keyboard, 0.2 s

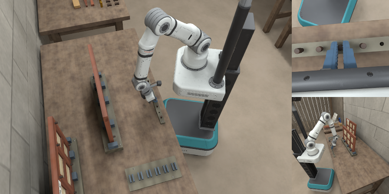R 51 1296 874, 41 91 12, 27 0 -96, 9. Base. Camera 1334, 0 82 57, 100 0 0

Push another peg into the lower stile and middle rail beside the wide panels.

> r3 x9
